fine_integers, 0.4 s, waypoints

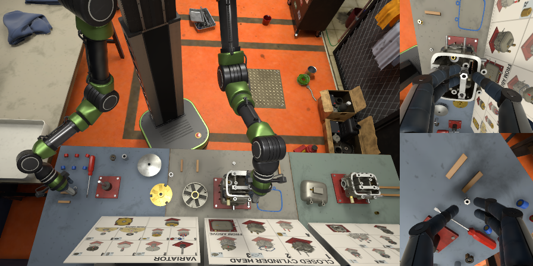R 324 -618 50, 0 0 -100, -94 -33 0, 25, tips 0 -22 145, 12 20 147, -12 20 147. L 712 14 252, 0 0 -100, 87 -49 0, 20, tips 0 19 145, 12 -18 146, -12 -18 146. Base. Camera 740 -253 1080, -34 23 -91, 48 88 4
32399,-61813,5017,-25591,18189,2,2518,0,-2181,14547,1152,2049,14656,-1151,2044,14673,71155,1433,25151,27144,15816,5,1953,0,1892,14527,1151,-1757,14646,-1152,-1785,14623,0,0,0

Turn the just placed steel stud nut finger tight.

32335,-61809,5104,-25601,18210,-53,2620,0,-2195,14605,1151,2083,14665,-1151,2079,14682,71155,1433,25151,27172,15817,-14,1406,0,1492,14527,1151,-1257,14646,-1152,-1385,14623,10,-8,-6
